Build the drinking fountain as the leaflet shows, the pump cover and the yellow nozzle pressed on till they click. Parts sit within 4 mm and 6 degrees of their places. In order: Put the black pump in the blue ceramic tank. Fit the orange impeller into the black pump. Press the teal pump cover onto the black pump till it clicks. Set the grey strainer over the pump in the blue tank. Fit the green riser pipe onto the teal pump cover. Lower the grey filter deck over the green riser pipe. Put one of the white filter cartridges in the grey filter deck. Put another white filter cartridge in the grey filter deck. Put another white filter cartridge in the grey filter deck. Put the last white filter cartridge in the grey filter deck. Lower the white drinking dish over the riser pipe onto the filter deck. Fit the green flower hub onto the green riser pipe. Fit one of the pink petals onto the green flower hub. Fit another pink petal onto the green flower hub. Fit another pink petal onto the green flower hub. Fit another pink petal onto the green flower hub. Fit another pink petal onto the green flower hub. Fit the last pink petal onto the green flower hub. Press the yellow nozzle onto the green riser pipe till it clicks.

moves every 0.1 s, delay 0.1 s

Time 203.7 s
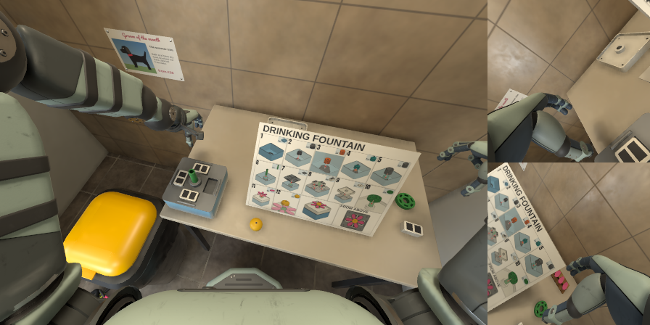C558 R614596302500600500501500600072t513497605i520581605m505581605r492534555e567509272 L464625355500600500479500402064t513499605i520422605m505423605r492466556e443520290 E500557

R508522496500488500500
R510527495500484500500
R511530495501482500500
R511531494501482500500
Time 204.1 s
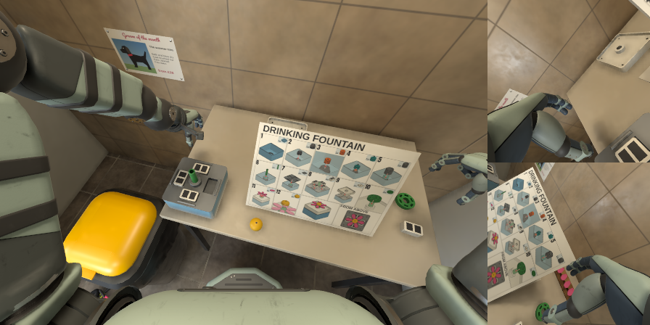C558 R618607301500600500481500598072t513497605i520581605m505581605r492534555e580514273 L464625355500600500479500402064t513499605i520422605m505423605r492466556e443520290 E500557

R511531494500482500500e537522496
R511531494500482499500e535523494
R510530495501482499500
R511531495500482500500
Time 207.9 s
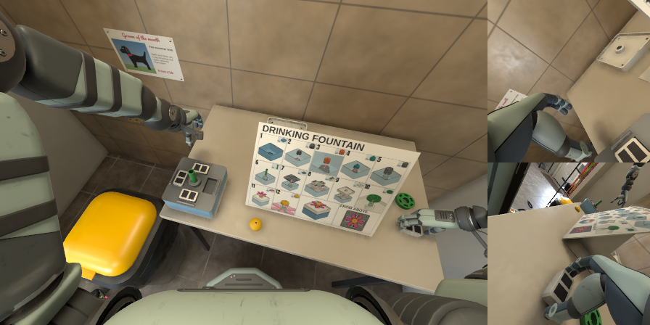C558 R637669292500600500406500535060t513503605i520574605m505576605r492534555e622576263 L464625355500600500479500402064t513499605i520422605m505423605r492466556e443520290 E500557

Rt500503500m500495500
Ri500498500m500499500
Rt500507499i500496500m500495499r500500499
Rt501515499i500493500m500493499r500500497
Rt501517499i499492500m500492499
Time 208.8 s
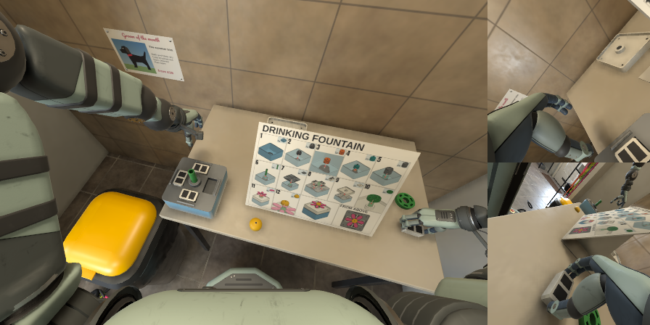C558 R637667293500600500406500535050t513508605i520570605m505570605r492534552e621574263 L464625355500600500479500402064t513499605i520422605m505423605r492466556e443520290 E500557

R498457498
R494452499500498500500m500491499r500500498e494460503
R488452498500496500500e490454502
R476458497500493500500e483454508
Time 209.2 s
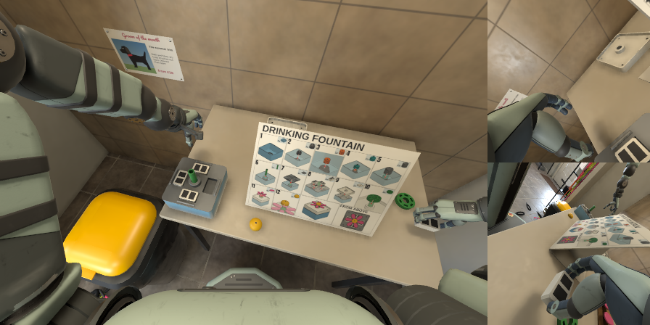C558 R636649293500600500406500534050t513507605i520570605m505570605r492534550e619559266 L464625355500600500479500402064t513499605i520422605m505423605r492466556e443520290 E500557

R465467497499490500500r500501498e475459517
R455480497499487500500e469469527
R450492497499484500500
R448498497500484500500
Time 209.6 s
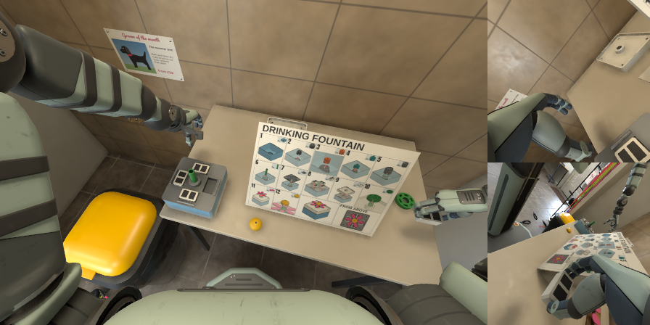C558 R622635292500600500402500521050t513507605i520570605m505570605r492534548e608541274 L464625355500600500479500402064t513499605i520422605m505423605r492466556e443520290 E500557

R448499497500484501500r500501499
R448499496500484501500
R448499496500484500500
R448499496500484500500
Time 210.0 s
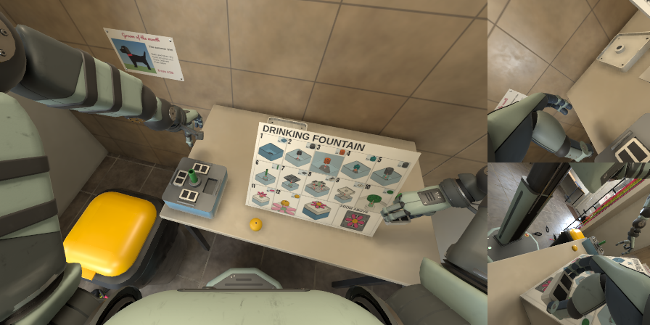C558 R600634292500600500400500496050t513507605i520570605m505570605r492535547e590535288 L464625355500600500479500402064t513499605i520422605m505423605r492466556e443520290 E500557

R448499497500485500500
R449500497499485500500
R450500496499484500500
R452499497500485501500
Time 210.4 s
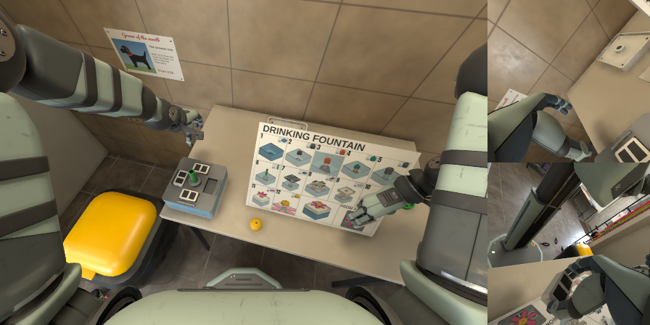C558 R578634291500600500404500472050t513507605i520570605m505570605r492536547e569533296 L464625355500600500479500402064t513499605i520422605m505423605r492466556e443520290 E500557

R457498497500487501500
R467499497500490500500
R477500498500493500500
R489499498
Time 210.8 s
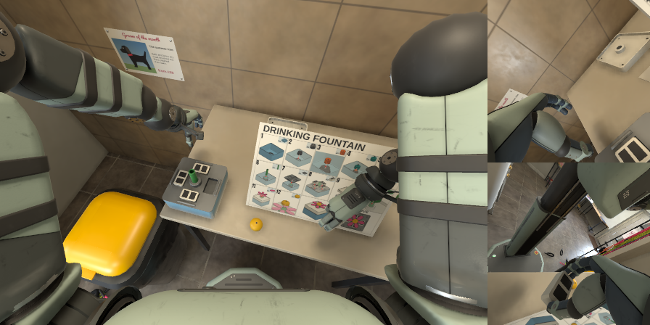C558 R560634291500600500411500454050t513507605i520570605m505570605r492536547e551531297 L464625355500600500479500402064t513499605i520422605m505423605r492466556e444520289 E500557

R497499499
hold
hold
hold
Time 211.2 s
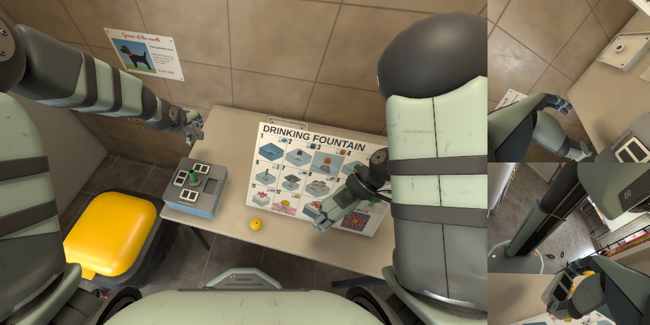C558 R556634291500600499413500451050t513507605i520570605m505570605r492536547e548531297 L464625355500600500479500402064t513499605i520422605m505423605r492466556e443520290 E500557

hold
R501500499
hold
hold
hold
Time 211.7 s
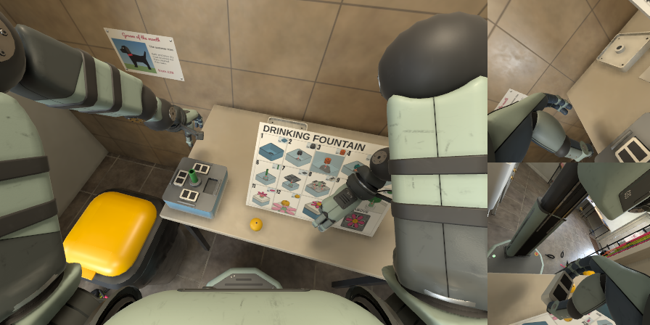C558 R557634291500600499413500451050t513507605i520570605m505570605r492536547e549531297 L464625355500600500479500402064t513499605i520422605m505423605r492466556e443520290 E500557

hold
B500500506
B500500516
B500500528
B500500538
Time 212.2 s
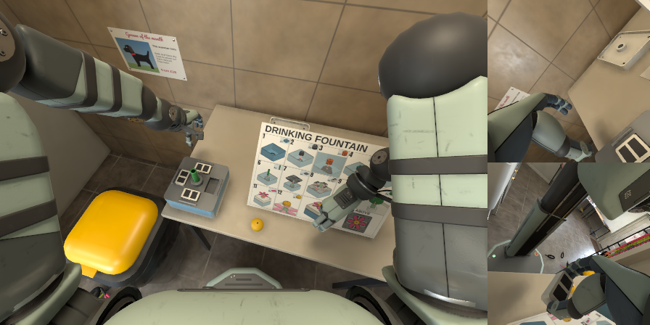C558 R557634291500600499413500451050t513507605i520570605m505570605r492536547e548531297 L464625355500600500479500402064t513499605i520422605m505423605r492466556e443520290 E500557

B500500548
B500500556
B500500564
B500500569
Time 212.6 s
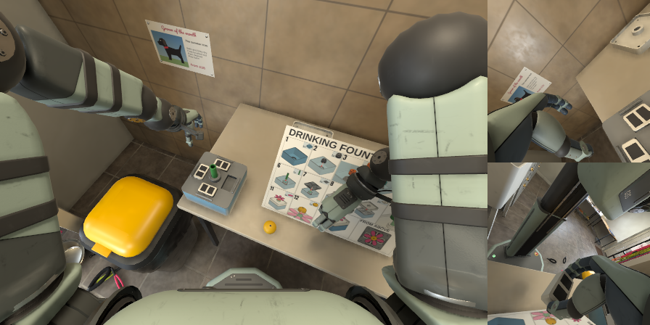C558 R557634291500600499413500451050t513507605i520570605m505570605r492536547e549531297 L464625355500600500479500402064t513499605i520422605m505423605r492466556e443520289 E500557

Rt500518498r500501500 B500500574
B500500576
B500500577
B500500576
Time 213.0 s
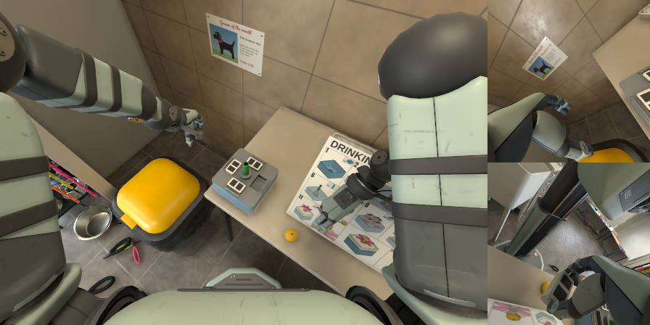C558 R557634291500600499413500451050t513507605i520570605m505570605r492536547e549531297 L464625355500600500479500402064t513499605i520422605m505423605r492466556e443520289 E500557

B500500574
B500500569
B500500564
B500500557
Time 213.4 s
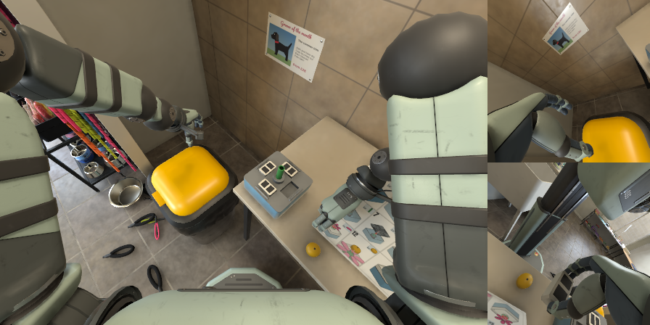C558 R557634291500600499413500451050t513507605i520570605m505570605r492537547e549531297 L464625355500600500479500402064t513499605i520422605m505423605r492466556e444520289 E500557

B500500548
B500500538
B500500528
B500500517
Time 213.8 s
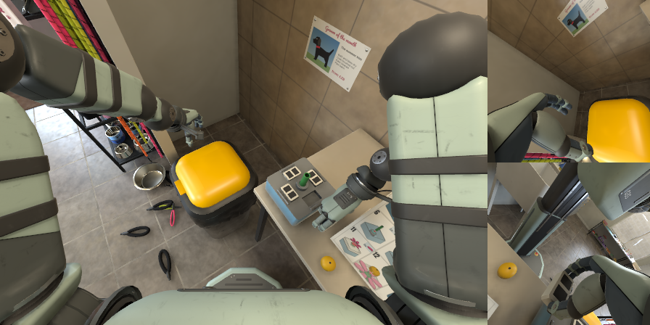C558 R557634291500600499413500451050t513507605i520570605m505570605r492537547e549531297 L464625355500600500479500402064t513499605i520422605m505423605r492466556e444520289 E500557

hold
hold
R501500500 B500500500
R501504506
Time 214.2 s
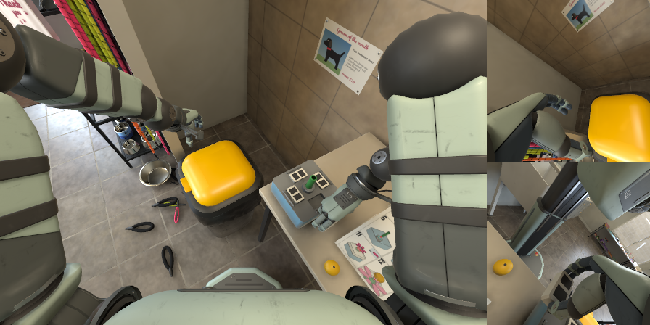C558 R557634291500600499413500451050t513507605i520570605m505570605r492537547e549531297 L464625355500600500479500402064t513499605i520422605m505423605r492466556e444520290 E500557

R500508514
R501512523501501500500
R503515529
R503516530
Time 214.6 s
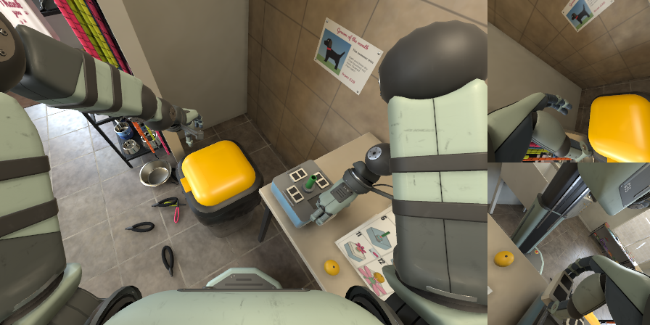C558 R557638297500600500412500452050t513507605i520570605m505570605r492537547e552535299 L464625355500600500479500402064t513499605i520422605m505423605r492466556e444520290 E500557

R503515527501501500500
R502511521
R501507515
R500504507
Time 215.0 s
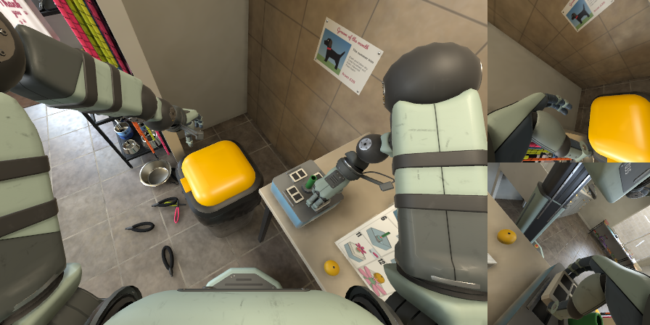C558 R559645309500600500412500453050t513507605i520570605m505570605r492537547e557541302 L464625354500600500479500402064t513499605i520422605m505423605r492466556e443520289 E500557

hold
hold
hold
R502503500500501500500
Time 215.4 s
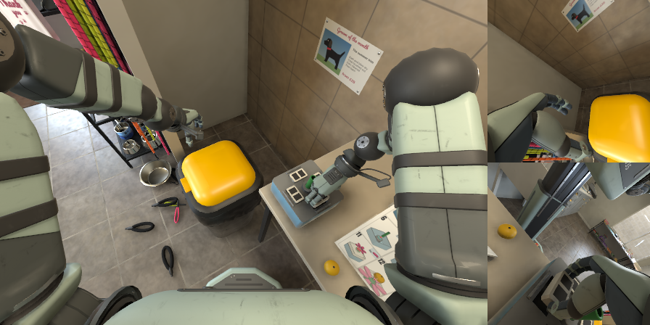C558 R559646311500600500412500453050t513507605i520570605m505570605r492537547e558543303 L464625354500600500479500402064t513499605i520422605m505423605r492466556e443520289 E500557

R504506500500502500500
R503507499
R502505499
R500505499t502519498m499491498
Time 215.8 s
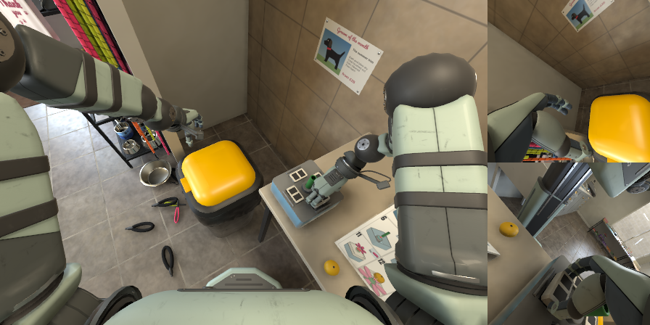C558 R560648311500600500411500454050t513507605i520570605m505570605r492537547e560545304 L464625355500600500479500402064t513499605i520422605m505423605r492466556e443520289 E500557

R499505499
R500506499
R500507499
hold
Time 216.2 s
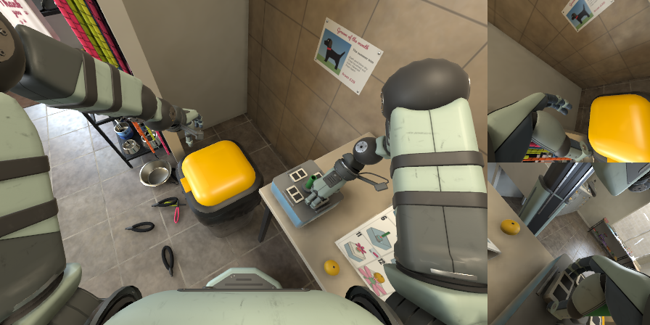C558 R561651311500600500411500454050t513507605i520570605m505570605r492537547e561547305 L464625355500600500479500402064t513499605i520422605m505423605r492466556e444520289 E500557

hold
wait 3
Rt500509500i500495500m500496500
Rt501500500i500499500m500499500
Rt500499500i500501500m500501500
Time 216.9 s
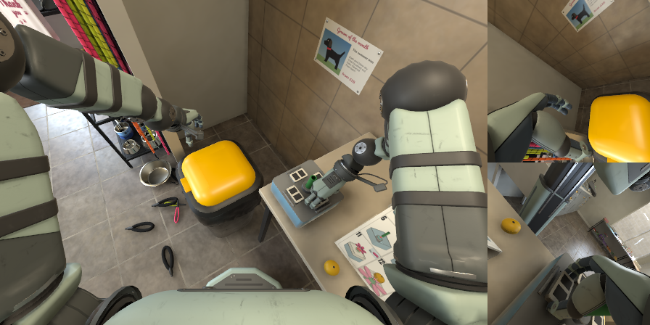C558 R560652311500600500411500454051t513507605i520570605m505570605r492537547e561548305 L464625355500600500479500402064t513499605i520422605m505423605r492466556e443520289 E500557

Ri500501500
Rt500499500i500501500m500501500
Ri500501500m500501500
Rt500495500i500506500m500506500
Rr500499504
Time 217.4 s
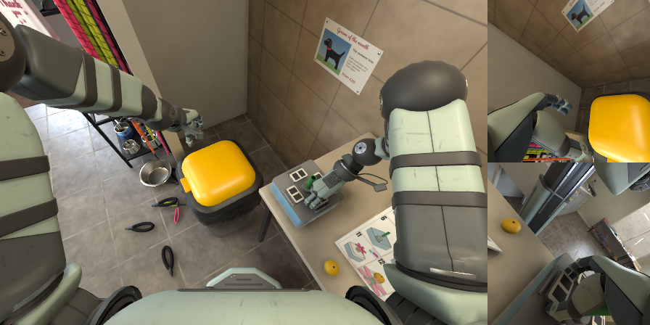C558 R560652311500600500411500454055t513505605i520572605m505572605r492537547e561548305 L464625355500600500479500402064t513499605i520422605m505423605r492466556e443520289 E500557

Rt500497500
Rr500499504
R500493499m501500500r500499504
R500482499r500499504
